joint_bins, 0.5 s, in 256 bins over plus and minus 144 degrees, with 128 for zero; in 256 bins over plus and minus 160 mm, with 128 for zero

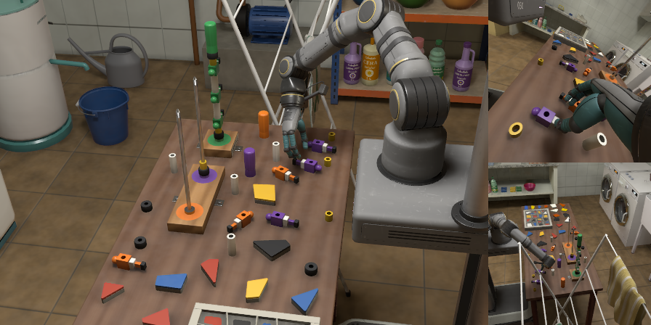R joints 73 65 34 84 -6 71 -106, 329 -214 61, -32 13 -94, 36 93 1, 37, tips 13 14 104, 20 65 105, 6 64 105. Torso joints 588. Base. Camera 158 1237 1069, 18 -79 -58, -98 -19 -4

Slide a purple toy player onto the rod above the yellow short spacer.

128 129 127 128 127 128 127 119 128 128 128 128 128 128 128 128 128 128 128 128 128
